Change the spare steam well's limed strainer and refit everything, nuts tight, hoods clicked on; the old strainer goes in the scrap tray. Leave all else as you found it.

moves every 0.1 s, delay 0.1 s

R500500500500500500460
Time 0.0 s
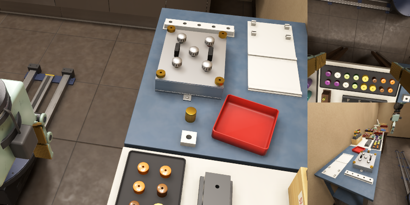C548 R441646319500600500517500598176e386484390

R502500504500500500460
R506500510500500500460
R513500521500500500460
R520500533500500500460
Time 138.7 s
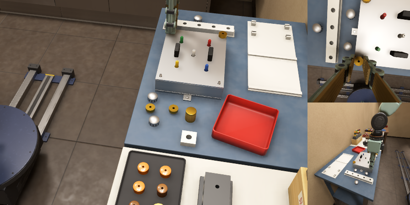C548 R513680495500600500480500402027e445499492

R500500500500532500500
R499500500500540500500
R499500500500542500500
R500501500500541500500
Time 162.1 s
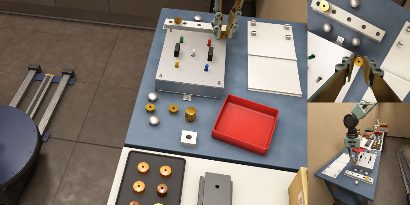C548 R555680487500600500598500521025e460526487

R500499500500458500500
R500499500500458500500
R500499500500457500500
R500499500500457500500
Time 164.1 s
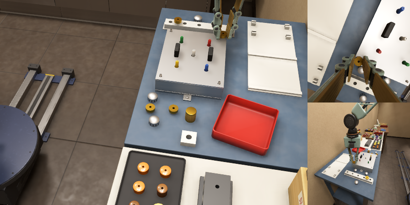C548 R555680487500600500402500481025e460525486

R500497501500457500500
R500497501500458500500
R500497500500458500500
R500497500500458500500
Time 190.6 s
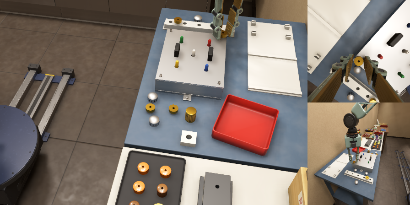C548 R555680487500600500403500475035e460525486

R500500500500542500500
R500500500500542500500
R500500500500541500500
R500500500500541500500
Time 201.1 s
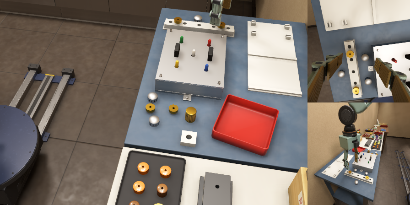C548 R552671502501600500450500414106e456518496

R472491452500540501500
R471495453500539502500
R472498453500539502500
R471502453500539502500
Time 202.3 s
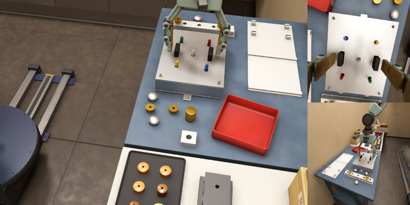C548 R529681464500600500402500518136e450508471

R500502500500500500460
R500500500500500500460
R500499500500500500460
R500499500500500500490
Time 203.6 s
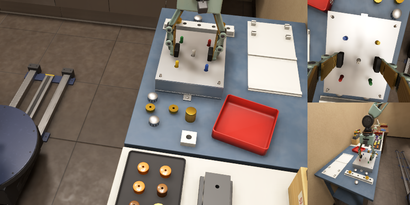C548 R529682464500600500402500518117e451509471

hold
R500498500
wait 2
R500495500
R500491500
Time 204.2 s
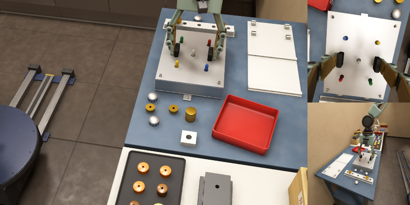C548 R529682463500600500402500518117e451509472

R500487500
R500486500
R500481500
R503477500
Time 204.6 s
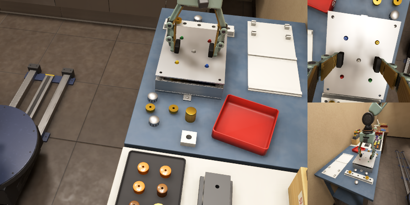C548 R529677464500600500402500518117e449506472

R515478500
R529485499
R543493498
R551497498
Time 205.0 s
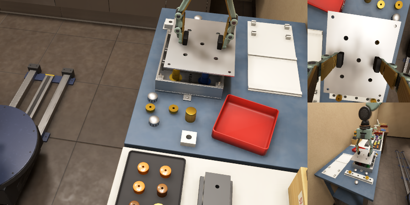C548 R539669463498600500402498518117e451509472

R556500498
R556503497
R555507497
R554511498
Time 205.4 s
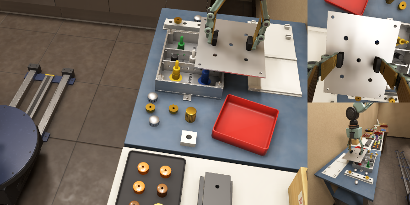C548 R559670462497600500402497518117e459524472

R548516498
R541519498
R534523499
R527529499
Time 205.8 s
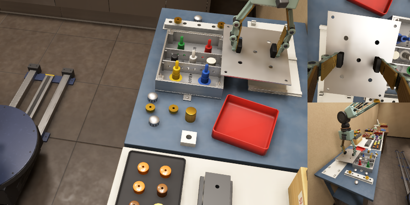C548 R578677461497600500402497518117e468550471

R517533500
R509528500
R503518500
R501510500
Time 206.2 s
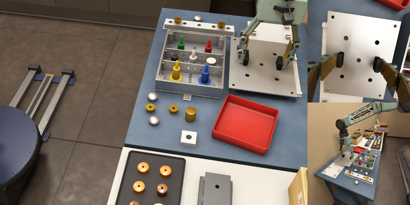C548 R584689461499600500402499518117e472570471

R500507500500500499518
hold
hold
hold
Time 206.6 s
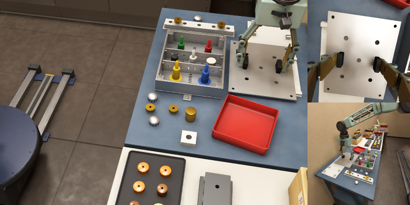C548 R584691461500600500402500518132e472570471

hold
hold
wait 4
R500501500
hold
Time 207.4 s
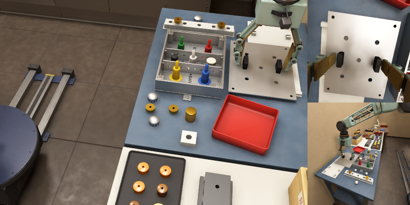C548 R584691461500600500402500518136e472570471

hold
hold
R500497500
R500493500
R500486500
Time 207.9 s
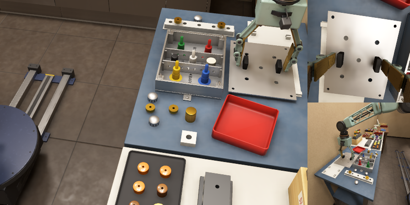C548 R584691461500600500402500518136e472570471

R499481500500500501460
R496473500500500501460
R492468500500500500460
R483467500500500500460
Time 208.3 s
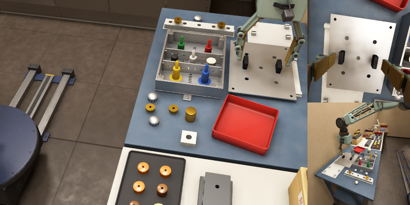C548 R583682461500600500402500518128e470560471

R474473500500500500460
R467481500500500501460
R463485500500500501460
R463491500500500502460
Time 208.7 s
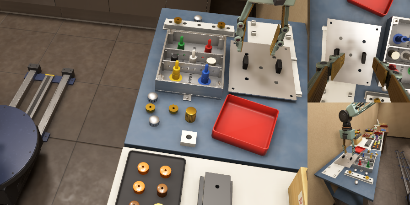C548 R574673461501600500402501518078e465541471

R461494500500500502472
R461496500
R461499500
R463502499
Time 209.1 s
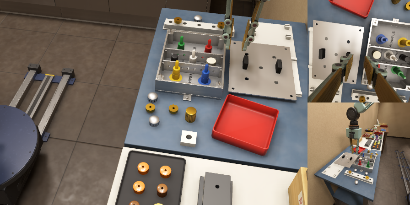C548 R557670461502600500402502518036e457522471

R466506499
R476509500
R488511500
R496509500
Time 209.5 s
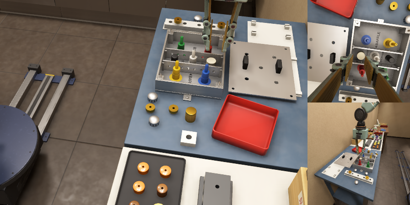C548 R544672461502600500402502518036e452512471

hold
hold
R501500500
hold
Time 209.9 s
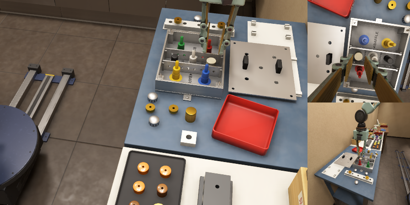C548 R543674461500600500402500518036e453513471

hold
R500505500
R500511500
R500516500
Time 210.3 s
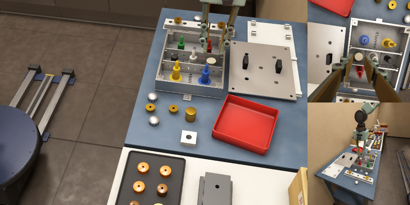C548 R543675461500600500402500518036e453514471

R500517500
R500518500
R500517500
R500512500
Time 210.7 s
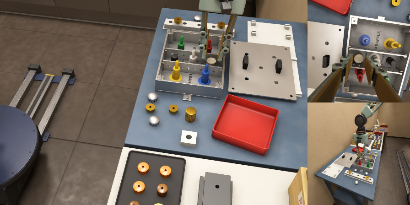C548 R543682461500600500402500518036e456518470

R500506500
R500503500
hold
hold
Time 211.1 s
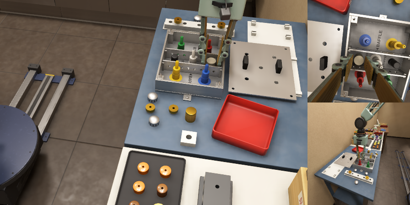C548 R543685461500600500402500518036e457521470

R500500500500500500464
hold
hold
hold
hold
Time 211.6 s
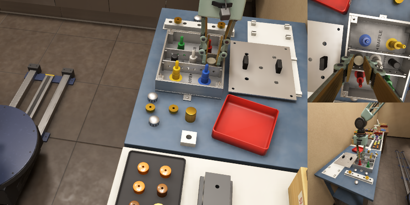C548 R543685461500600500402500518029e457521470

hold
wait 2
R500497500
R500493500
R500489500
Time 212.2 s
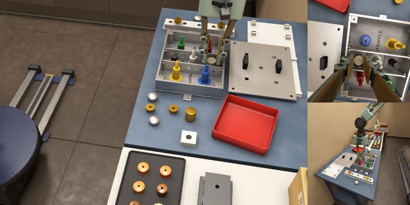C548 R543685461500600500402500518029e457520470

R500487500
R500486500
R500485500
R500480499
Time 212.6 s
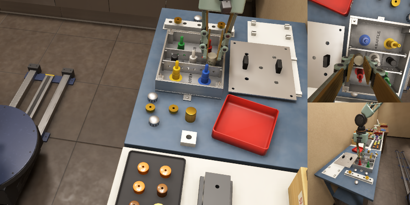C548 R543679461500600500402500518029e455517471

R501476497
R504478487
R508485475
R513493460
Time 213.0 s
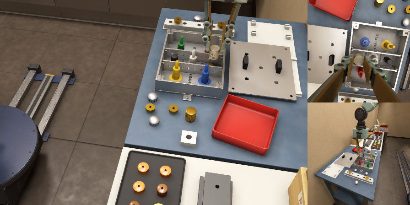C548 R544670458500600499402500518029e452512470

R516496450
R518499445
R517500445
R517501445
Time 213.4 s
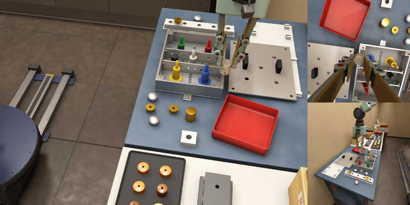C548 R550669437498600501402498518029e454519458

R517503445
R518507445
R517513448
R514520458
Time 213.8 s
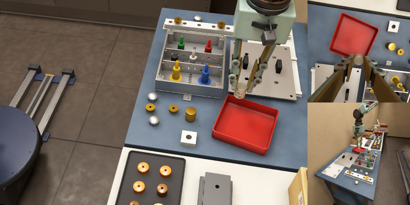C548 R557670414498600501402498518029e457531445

R510526469
R506530484
R503530494
R501524500
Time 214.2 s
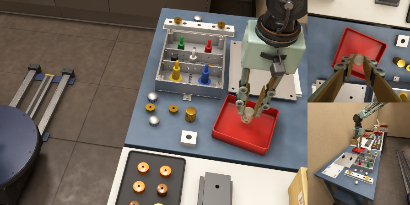C548 R561681403499600501402499518029e459546436

R500514501499500499517
R500506501
hold
hold
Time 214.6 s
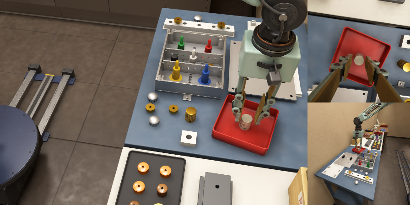C548 R561686403500600500402500518046e461550436

hold
hold
R499496500
R498490500
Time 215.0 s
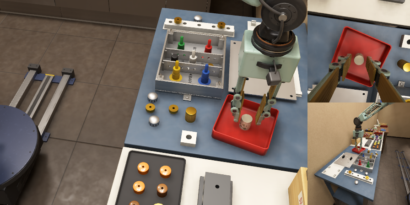C548 R561686403500600500402500518046e460550437

R491482502
R482478504
R467478506
R455483508
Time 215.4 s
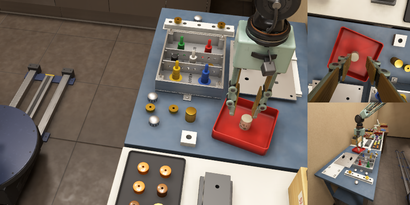C548 R556679404501600500402501518046e458540437

R448490510
R446494511
R449500511
R455504509
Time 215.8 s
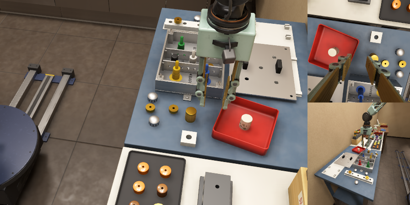C548 R534675409502600499402502518046e448517439

R470510506
R485512503
R495509501
hold
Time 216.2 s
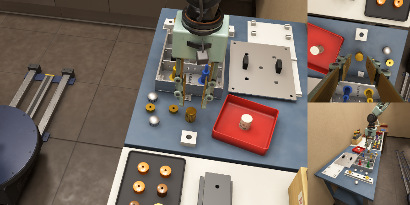C548 R523679411501600500402501518046e444510439

hold
R501501501
hold
hold
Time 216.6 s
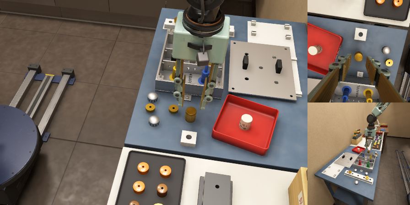C548 R523679411500600500402500518046e445511439

R500506499
R500512498
R500517499
R500516500
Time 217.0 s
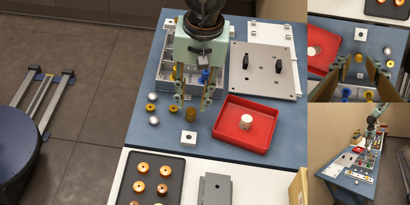C548 R523683410499600500402499518046e446513438

R500512500
R500508500
R500504500
hold
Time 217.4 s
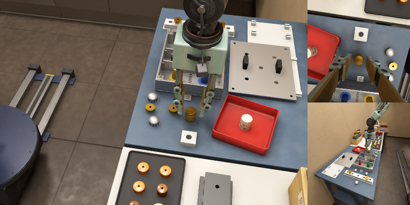C548 R523687411500600500402500518046e447517438

hold
R500500500500500500460
R500500500500500500460
R500500500500500500460
R500500500500500500466
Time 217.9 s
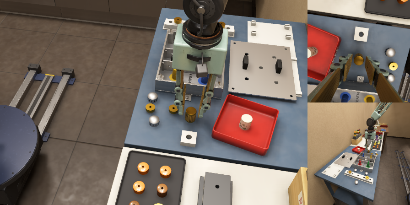C548 R523687411500600500402500518035e447517438

hold
hold
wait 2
R500496500
R500492500
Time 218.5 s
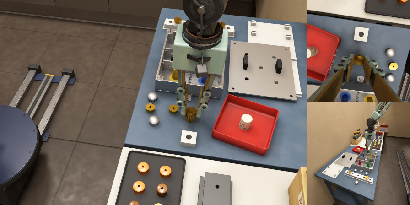C548 R523687411500600500402500518029e447516438

R500485501
R501480503
R504471510
R508466519
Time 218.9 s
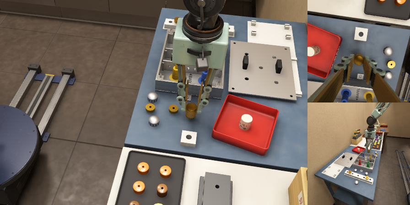C548 R523682411500600500402500518029e446513439

R512469531
R515475539
R517483545
R518488547
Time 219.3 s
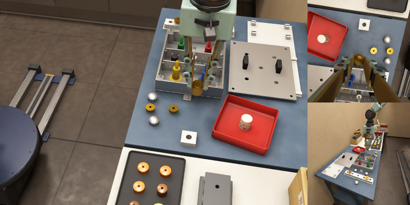C548 R528669423500600500402500518029e444506447

R518493548
R519496549
R519499548
R518503547
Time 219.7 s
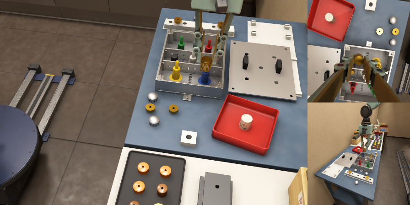C548 R536666442499600499402499518029e447506460

R515510540
R511516530
R507517516
R502513507
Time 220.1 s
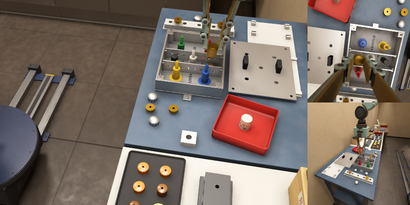C548 R542669459499600499402499518029e452511470

R500508501
hold
hold
hold
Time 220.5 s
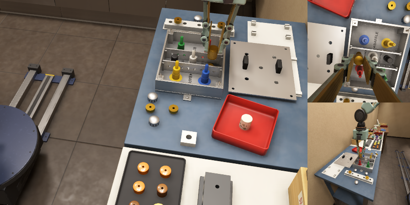C548 R543673461500600500402500518029e453513471

R499505500
R500510500
R500515500
R500515500
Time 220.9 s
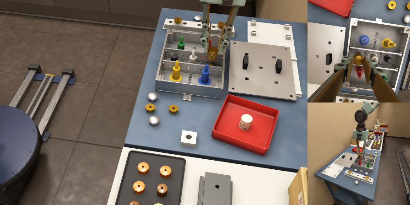C548 R543675461500600500402500518029e453514471

R500516500500500499500
R500516500
R500515500
R500512500
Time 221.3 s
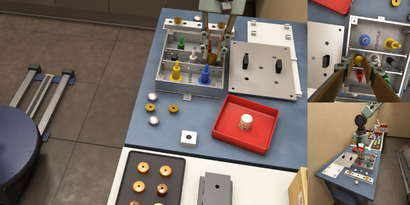C548 R543682461500600500402500518029e456519470

R500508500
R500504500
R500502500
hold
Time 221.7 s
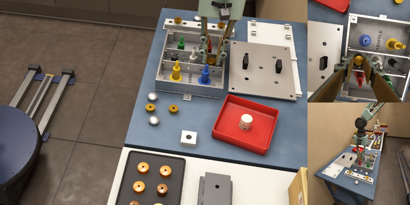C548 R543685461500600500402500518029e457520470

hold
hold
R500500500500500500510
R500500500500500500507
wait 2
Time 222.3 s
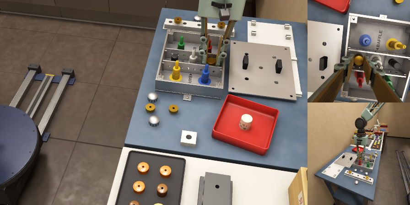C548 R543685461500600500402500518029e457521470

hold
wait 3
R500496500
R500492500
R500488500
